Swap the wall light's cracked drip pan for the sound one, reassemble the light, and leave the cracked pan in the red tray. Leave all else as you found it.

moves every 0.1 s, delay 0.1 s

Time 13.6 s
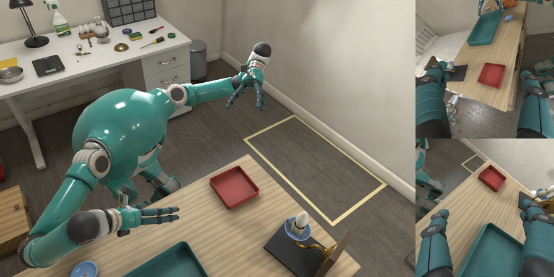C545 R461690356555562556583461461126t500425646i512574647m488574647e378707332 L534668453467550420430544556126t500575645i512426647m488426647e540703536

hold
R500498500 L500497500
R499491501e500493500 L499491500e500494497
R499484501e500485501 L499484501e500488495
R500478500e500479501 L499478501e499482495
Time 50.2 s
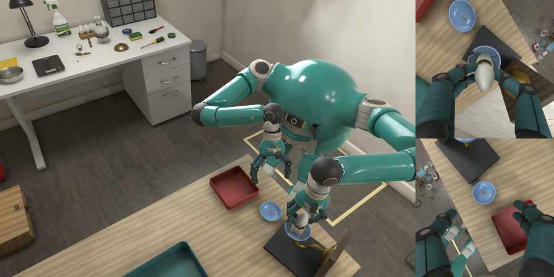C545 R557707400506591458401500487102t500440645i512558646m488560646e496686460 L573698355501600500598499479028t500524646i512479647m488479647e647641367

Lt500503500i500496500m500496500
Lt500505499i500493500m500493500
Lt500506499
Lt500503500
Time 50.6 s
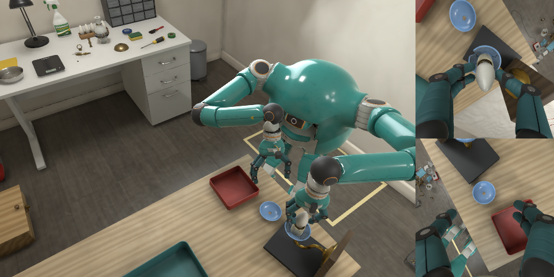C545 R557707400506591458401500487102t500440645i512558646m488560646e496686460 L573698355500600500598500479039t500529645i512473647m488473647e647641367

Lt500501500i500498500
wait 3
L501501500500511500500
L500500500500532500500
L500500500500547500500
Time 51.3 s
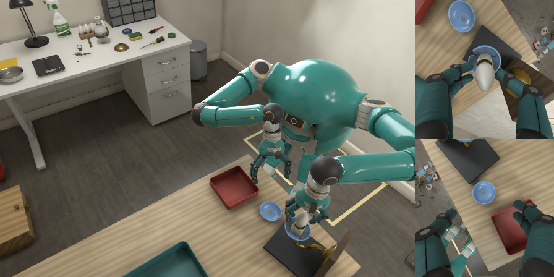C545 R557707400506591458401500487102t500440645i512558646m488560646e496686460 L573698355500600500594499466042t500530645i512471647m488471647e647642366

L500500500500551500500
L500500500501551500500e500503499
L500500500501551500500
L500500500500551500500
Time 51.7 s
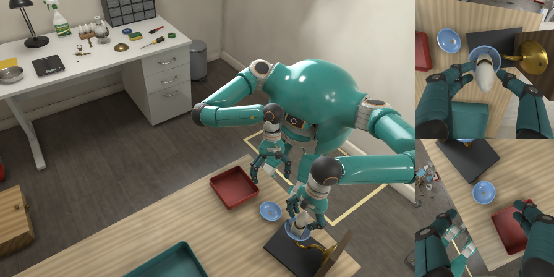C545 R557707400506591458401500487102t500440645i512558646m488560646e496686460 L573698355500600500544500410042t500530645i512471647m488471647e647644366

L500500500500551500500
L500500500500552499500
L500500500500552500500e500503499
L500500500500551500500
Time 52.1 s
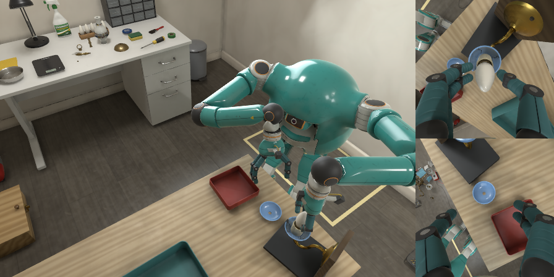C545 R557707400506591458401500487102t500440645i512558646m488560646e496686460 L573698355500600500467500406042t500530645i512471647m488471647e647646365

L500500500500551500500
L500500500500551500500
L500500500500551500500
L500500500500552500500e499503499
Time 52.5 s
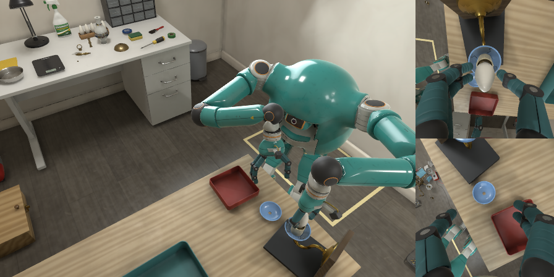C545 R557707400506591458401500487102t500440645i512558646m488560646e496686460 L573698355499600500410499456042t500530645i512471647m488471647e647649364

L500500500500552500500
L500500500500551500500
L500501500500551499500
L500500500500551499500e500501500
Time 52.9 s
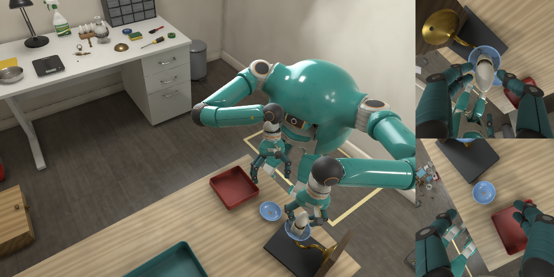C545 R557707400506591458401500487102t500440645i512558646m488560646e496686460 L573698355499600500405500532042t500530645i512471647m488471647e647651364

L500500500501551500500
L500500500501552500500
L500501500500552500500
L500500500500551500500
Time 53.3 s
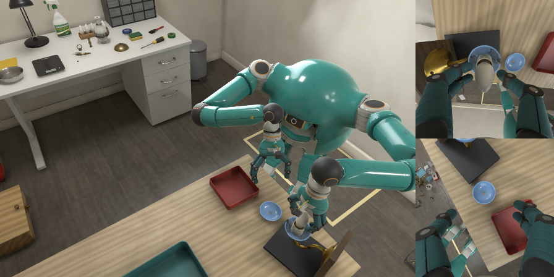C545 R557707400506591458401500487102t500440645i512558646m488560646e496686460 L573698355500600501456499590042t500530645i512471647m488471647e647652363

L500500501500551500500
L500500500500540500500e499500500
L500500500500519500500
hold
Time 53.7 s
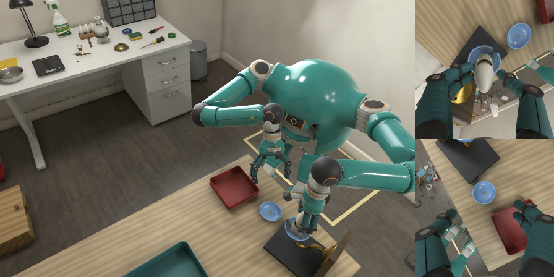C545 R557707400506591458401500487102t500440645i512558646m488560646e496687460 L573699355500600500519500598042t500530645i512471647m488471647e647653363

hold
hold
Lt500495500i500505500m500505500
hold
Lt500495500i500505500m500505500
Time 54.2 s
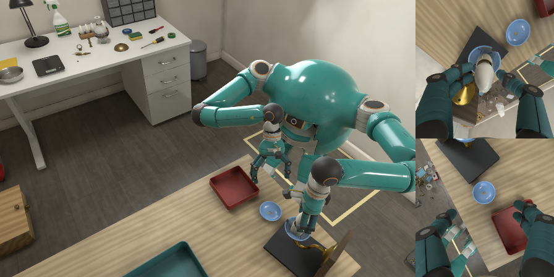C545 R557707400506591458401500487102t500440645i512558646m488560646e496686460 L573698355500600500520500598035t500527645i512474647m488474647e647653363

Lt500495500i500505500m500505500
Lt500495500i500505500m500505500
Lt500498500i500505500m500505500
Li500501500m500501500
Lt500493498i500505499m500504499
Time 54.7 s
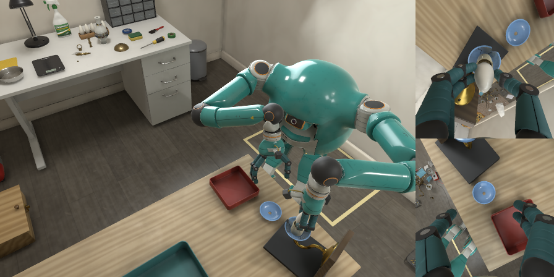C545 R557707400506591458401500487102t500440645i512558646m488560646e496686460 L573698355500600500520500598026t500523646i512479647m488479647e647653363

Lt500487496i500509497m500509497
Lt500482494i500513496m500512496
L500500500500488500500
L500500500500467500500t500483494i500513496m500513496
L500500500500454500500
L500499499500449500500
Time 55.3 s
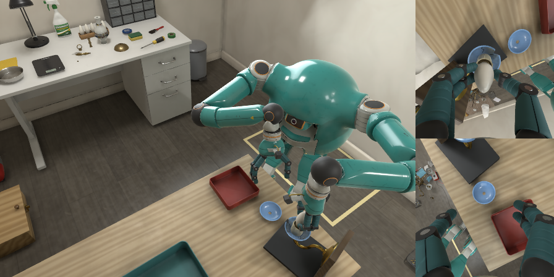C545 R557707400506591458401500487102t500440645i512558646m488560646e496686460 L573698355500600500478500598025t500522645i512480647m488480646e647652363

L500499499500449500500e500495501
L500500500500449500500
L500500500499448500500
L501499500499448500500e502493502
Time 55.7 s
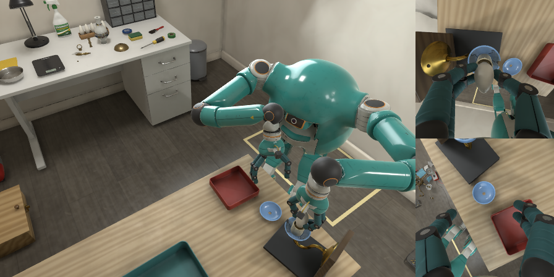C545 R557707400506591458401500487102t500440645i512558646m488560646e496686460 L573698355500600500416500554025t500522645i512480647m488480646e647651363

L501499500500449500500
L501499500500449500500
R500499500 L501499500500448500500
L501499501500448500500
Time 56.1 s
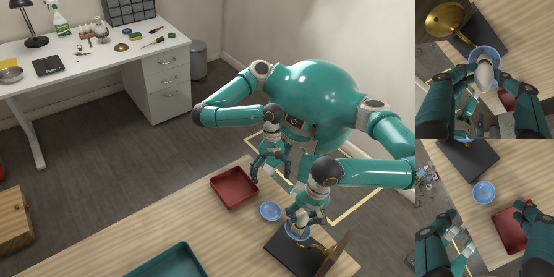C545 R557707400506591458401500487102t500440645i512558646m488560646e496686460 L573698355500600500402500478025t500522645i512480647m488480646e647649364

L501499501500449500500
L501499501499449500500e501493502
L500499501499448500500
L500499501500448500500
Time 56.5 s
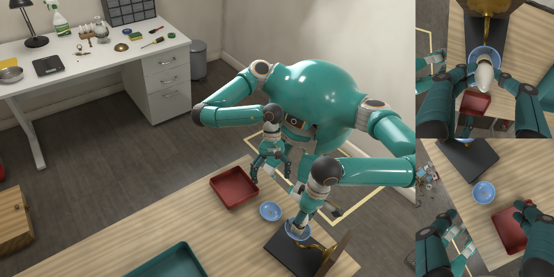C545 R557707400506591458401500487102t500440645i512558646m488560646e496686460 L573698355500600499446499416025t500522646i512480647m488480646e647646365

L500499501500449500500
L500499501500449500500e501492503
L500499501500449501500
L500499501500449501500
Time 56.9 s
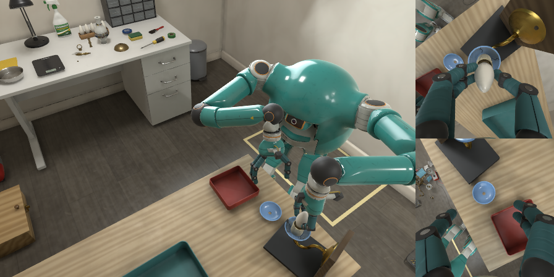C545 R557707400506591458401500487102t500440645i512558646m488560646e496687460 L573698355500600500521500402025t500522646i512480647m488480646e647644366

L500499501500448500500
L500499501500448500500
L499499501499449500500
L499499501500449500500e499492503
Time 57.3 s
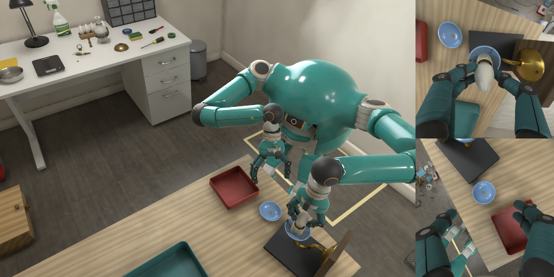C545 R557707400506591458401500487102t500440645i512558646m488560646e496686460 L573698355500600500584499446025t500522646i512480647m488480646e647643366

L499499501500461500500
L499499500500481500500
hold
hold
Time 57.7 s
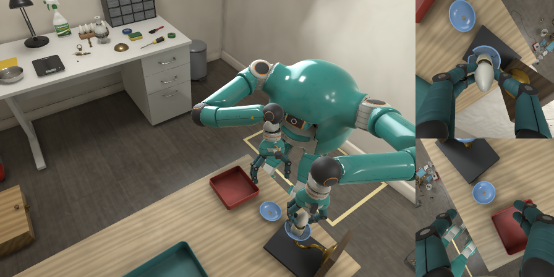C545 R557707400506591458401500487102t500440645i512558646m488560646e496686460 L573698355501600500598499480025t500522646i512480647m488480646e647641367

Lt500487495i500509497m500509497
Lt500496499i500503499m500503499
Lt500501500i500499500m500499500
Lt500502500i500498500m500498500
Lt500502500i500496500m500496500
Lt500503500i500495500m500495500
Lt500506499i500493500m500493500
hold
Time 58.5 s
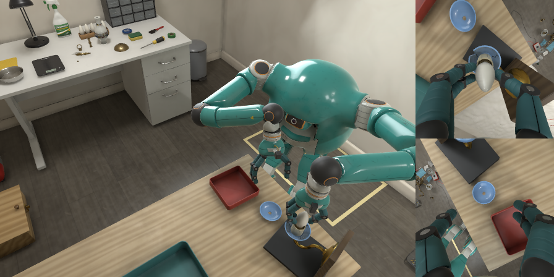C545 R557707400506591458401500487102t500440645i512558646m488560646e496686460 L573698355500600500598500479034t500527646i512476647m488475647e647641367

L501500500t500502500
hold
Lt500499500
hold
L500500500500503500500
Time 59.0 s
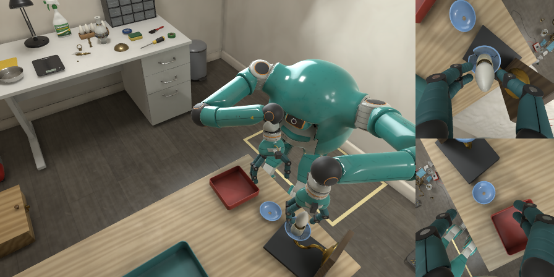C545 R557707400506591458401500487102t500440645i512558646m488560646e496686460 L573698355500600500598500479042t500530646i512471647m488471647e647641367

L500500500500521500500
L500500500500541500500
L500501500500550500500
L500501500500552500500
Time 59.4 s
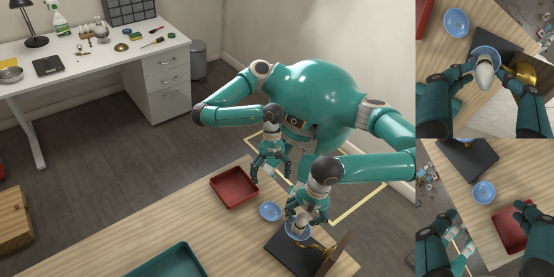C545 R557707400506591458401500487102t500440645i512558646m488560646e496686460 L573698355500600500581500441041t500530645i512471647m488471647e647643366

L500500500500551500500
L500500500500551500500e501503499
L500500500500551499500
L500500500500552499500
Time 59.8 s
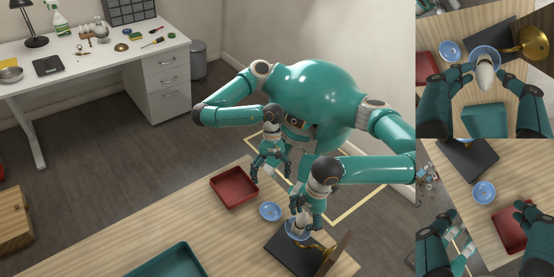C545 R557707400506591458401500487102t500440645i512558646m488560646e496686460 L573698355500600500516500401041t500530645i512471647m488471647e647645365

L500500500500551500500
L500500500500551500500
L500500500500552500500e500503499
L500500500501551500500
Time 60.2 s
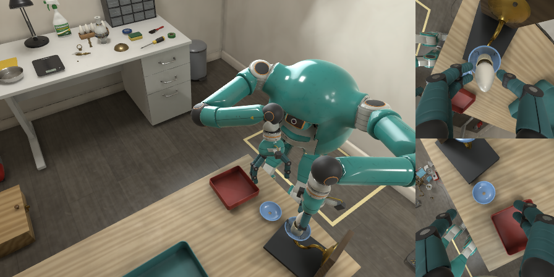C545 R557707400506591458401500487102t500440645i512558646m488560646e496686460 L573698355500600499441499419042t500530645i512471647m488471647e647647365

L500500500501551500500
L500500500500551500500
L500500500500551500500e499503499
L500500500500551499500
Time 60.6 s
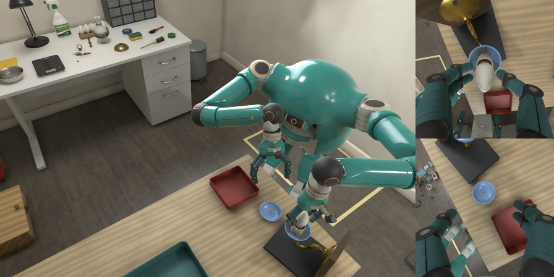C545 R557707400506591458401500487102t500440645i512558646m488560646e496686460 L573698355499600500401499484042t500530645i512471647m488471647e647649364

L500500500500552500500
L500501500500552500500
L500500500500551500500e501501500
L500500500500551500500
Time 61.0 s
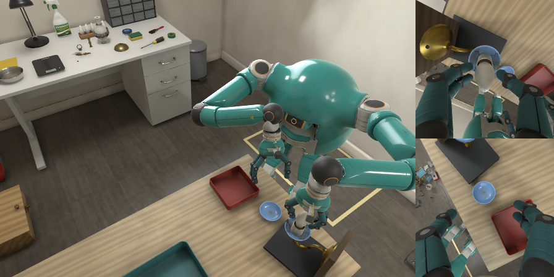C545 R557707400506591458401500487102t500440645i512558646m488560646e496686460 L573698355500600500419500559042t500530645i512471647m488471647e647651364

L500499500500551500500
L500500500501551499500
L500501500501551499500
L500500501500548500500
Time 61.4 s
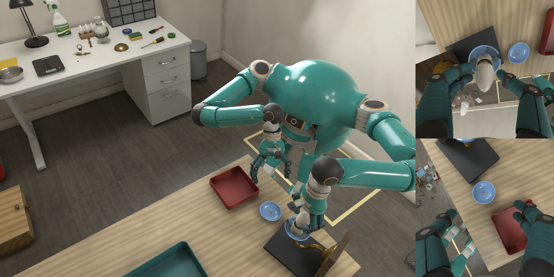C545 R557707400506591458401500487102t500440645i512558646m488560646e496686460 L573698355500600501484499599042t500530645i512471647m488471647e646653363

L500500501500530500500
hold
hold
hold
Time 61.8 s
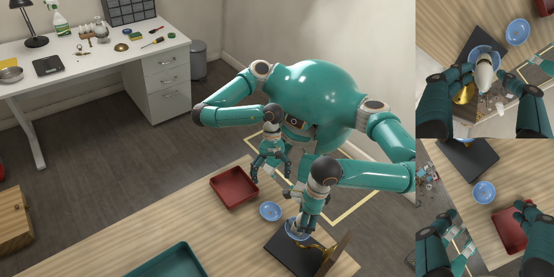C545 R557707400506591458401500487102t500440645i512558646m488560646e496686460 L573698355501600500520500598042t500530645i512471647m488471647e646654363

Lt500495500i500505500m500505500
hold
Lt500495500i500506500m500505500
Lt500495500i500506500m500505500
Lt500495500i500506500m500505500
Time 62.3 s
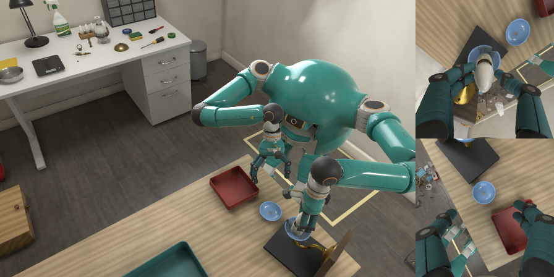C545 R557707400506591458401500487102t500440645i512558646m488560646e496686460 L573698355501600500520500598031t500525645i512476647m488476647e646654363

Lt500498500i500506500m500505500
Li500502500m500501500
Lt500493498i500506498m500504499
L500500500t500486495i500510496m500509497
Lt500482494i500513495m500512496
L500500500500489501500
L500499500500468501500t500483494i500513496m500512496e501494501
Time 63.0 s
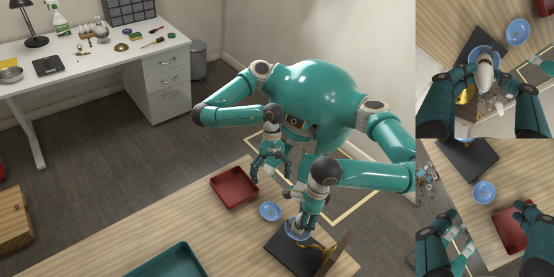C545 R557707400506591458401500487102t500440645i512558646m488560646e496686460 L573698355500600500517500598025t500522645i512480647m488479646e646654363

L500499500500453500500
L500500500500449500500
L500499499500449500500
L500499500499449500500
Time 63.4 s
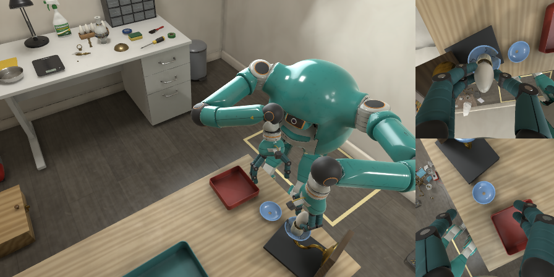C545 R557707400506591458401500487102t500440645i512558646m488560646e496686460 L573698355500600501451499587025t500522645i512480647m488479646e647652363

L500499500499448500500e500492502
L501499500500448500500
L501499500500449500500
L501499500500449500500
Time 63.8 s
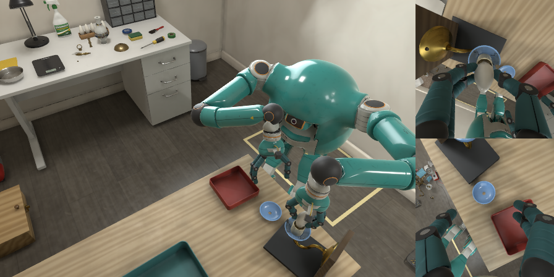C545 R557707400506591458401500487102t500440645i512558646m488560646e496686460 L573698355500600500404500527025t500522645i512480647m488480646e647649364

L501499500500448500500
L501499500499448500500
L501499501499449500500e501493502
L501499501500449500500
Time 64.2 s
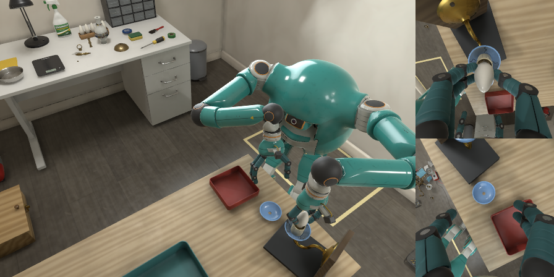C545 R557707400506591458401500487102t500440645i512558646m488560646e496686460 L573698355500600500413499451025t500522645i512480647m488480646e647648364

L501499501500449500500
L501499501500449500500
L500499501500449500500e500494502
L500499501500449500500
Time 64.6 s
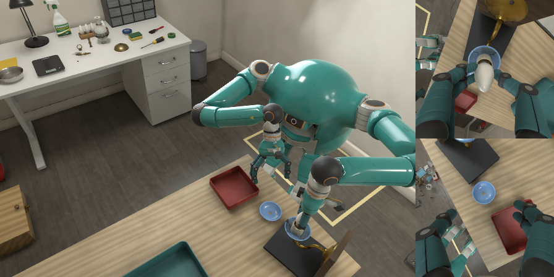C545 R557707400506591458401500487102t500440645i512558646m488560646e496686460 L573698355500600500473500404025t500522645i512480647m488480646e647646365

L500499501500448500500
L500499501500448500500
L500499501500449500500e500492503
L500499501499449500500
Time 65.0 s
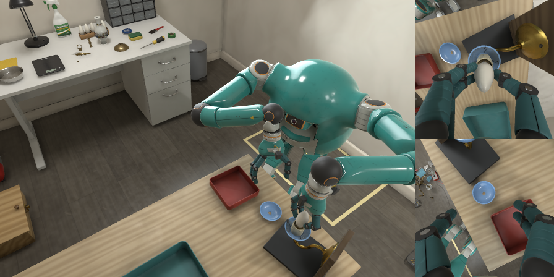C545 R557707400506591458401500487102t500440645i512558646m488560646e496686460 L573698355500600500549500413025t500522645i512480647m488480646e647643366

L500499501499449500500
L500499501500449501500
L499499501500460501500
L499499501500481500500
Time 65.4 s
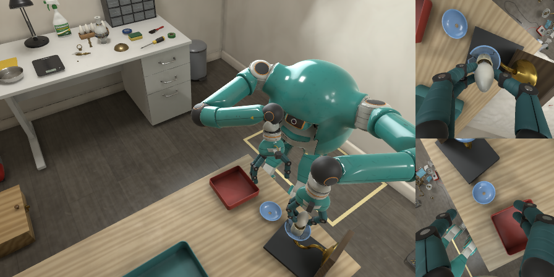C545 R557707400506591458401500487102t500440645i512558646m488560646e496686460 L573698355500600500595500470025t500522645i512480647m488480646e647641367

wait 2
Lt500487496i500510497m500509498
Lt500496499i500503499m500503499
Lt500501500i500499500m500499500
Lt500502500i500498500m500498500
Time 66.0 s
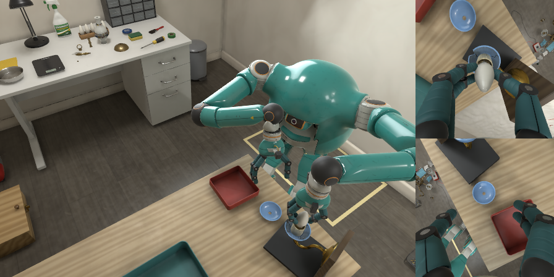C545 R557707400506591458401500487102t500440645i512558646m488560646e496686460 L573698355500600500598500479028t500524646i512479647m488479647e647641367

L500499500t500502500i500496500m500496500
Lt500503500i500495500m500495500
Lt500506499i500493500m500494500
Lm500495500
Lt500502500
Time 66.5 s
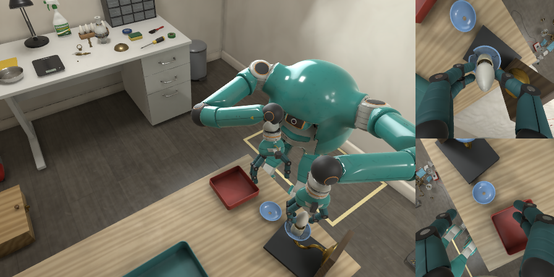C545 R557707400506591458401500487102t500440645i512558646m488560646e496686460 L573698355500600500598500479038t500529646i512473647m488473647e647641367

hold
hold
hold
L500500500500503500500
L500500500500521500500
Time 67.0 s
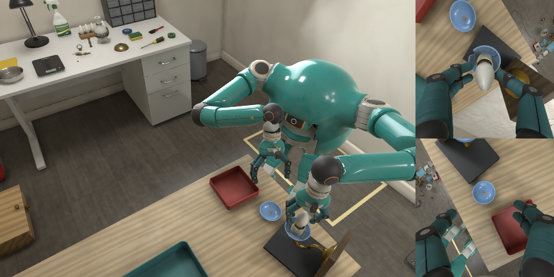C545 R557707400506591458401500487102t500440645i512558646m488560646e496686460 L573698355500600500597500477041t500530646i512471647m488471647e647641367

L500501500500541500500
L500501500500550500500e500502499
L500500500500551500500
L500499500500552499500
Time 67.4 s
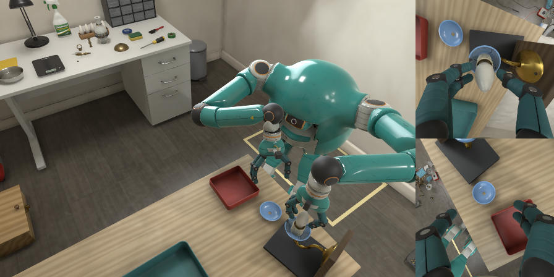C545 R557707400506590458401500487102t500440645i512558646m488560646e496686460 L573698355500600500561500420041t500530646i512471647m488471647e647643366

L500500500500552499500
L499500500500551500500
L500500500501551500500
L500500500500551500500
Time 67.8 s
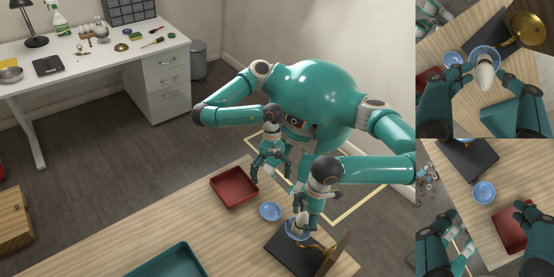C545 R557707400506591458401500487102t500440645i512558646m488560646e496686460 L573698355500600500486500401041t500530646i512471647m488471647e647646365

L500500500500551500500e500503499
L500500500500552500500
L500500500500551500500
L500500500500551500500
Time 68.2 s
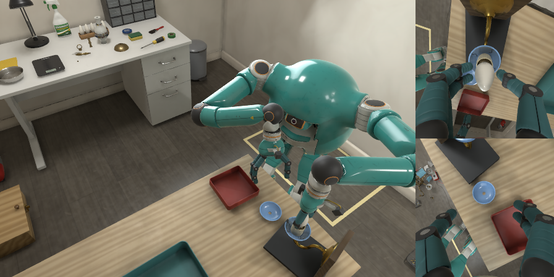C545 R557707400506591458401500487102t500440645i512558646m488560646e496686460 L573698355499600500420499440041t500530646i512471647m488471647e647648364

L500500500500551499500e499501500
L500500500500551499500
L500500501500551500500
L500500500501552500500
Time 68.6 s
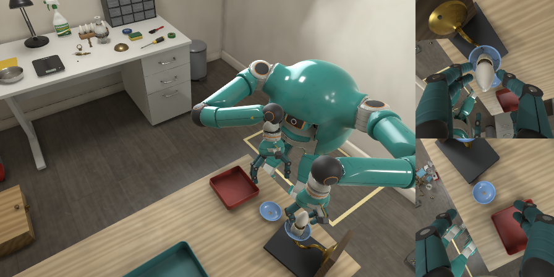C545 R557707400506591458401500487102t500440645i512558646m488560646e496687460 L573698355500600500401500513041t500530646i512471647m488471647e647649364

L500500499501552500500
L500501500500551500500
L500500501500551500500e499503499
L500500500500551500500
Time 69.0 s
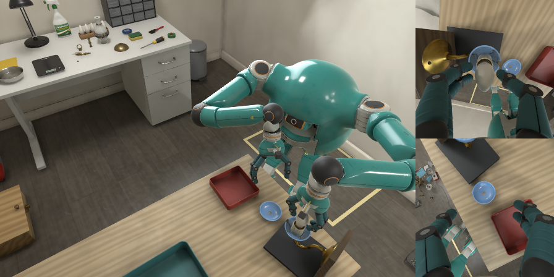C545 R557707400506591458401500487102t500440645i512558646m488560646e496686460 L573698355500600500439500579041t500530646i512471647m488471647e647651363

L500500500500552500500
L500501500500552499500
L500500500500548500500e499500500
L500500500501529500500
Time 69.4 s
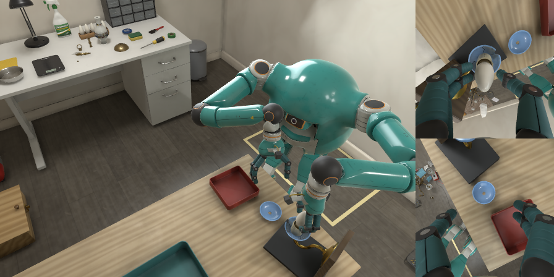C545 R557707400506591458401500487102t500440645i512558646m488560646e496686460 L573698355500600500511500599041t500530646i512471647m488471647e647653363

L500499500500510500500
hold
hold
Lt500495500i500505500m500504500
Li500506500m500505500
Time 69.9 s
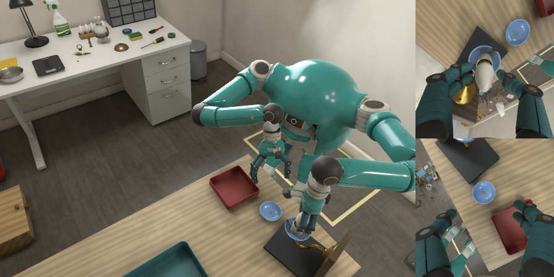C545 R557707400506591458401500487102t500440645i512558646m488560646e496686460 L573698355500600500520500598040t500529646i512472647m488472647e646653363

Lt500494500i500506500m500505500
Lt500494500i500506500m500505500
Lt500494500i500506500m500505500
Lt500500499i500506500m500505500
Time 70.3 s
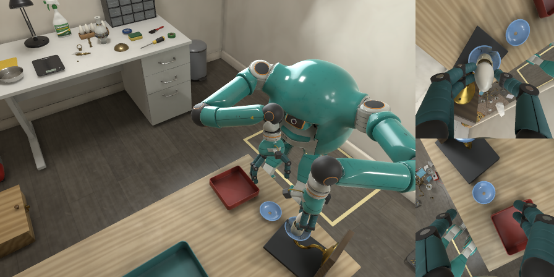C545 R557707400506591458401500487102t500440645i512558646m488560646e496686460 L573698355500600500520500598028t500523646i512479647m488478647e646653363

Lt500498499i500502499m500501500
Lt500491497i500506498m500505498
Lt500484495i500509496m500508497
Lt500480493i500513495m500512496
L500500500500496500500t500482493
L500500500500478500500
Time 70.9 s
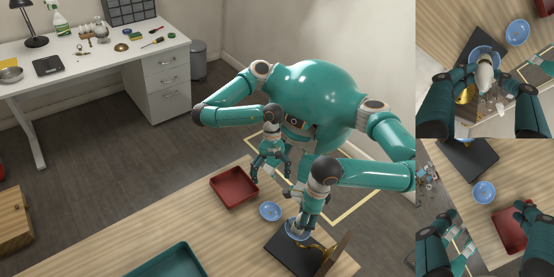C545 R557707400506591458401500487102t500440645i512558646m488560646e496686460 L573698355500600500518500598025t500522645i512480647m488479646e646653363

L500500500500459500500
L500500499500451500500t500483494
L500499499500449500500
L501499500500448500500e501495501
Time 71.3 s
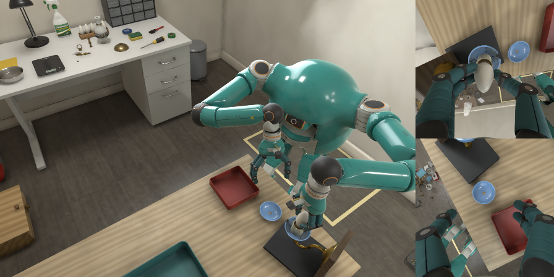C545 R557707400506591458401500487102t500440645i512558646m488560646e496686460 L573698355500600500451500587025t500522645i512480647m488479646e646652363

L501500500500449500500
L501500500499449500500
L501499500499449500500e502493502
L501499500500448500500
